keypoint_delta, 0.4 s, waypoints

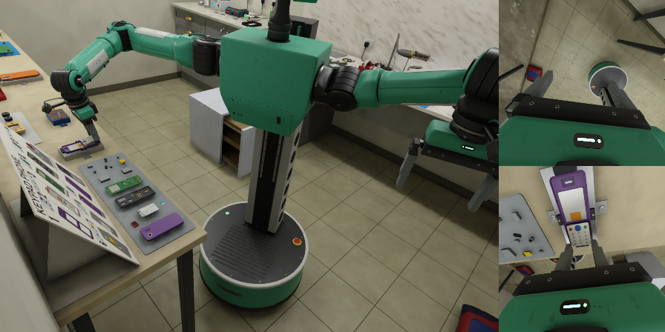R -512 609 972, 15 98 9, -68 4 73, 37. L 366 330 422, 0 100 0, -90 0 43, 110. Base. Camera 1521, 5 58 81, 100 -9 0

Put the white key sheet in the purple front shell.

R499502499500499504508499496 L501501500499499500499499500 B500500501
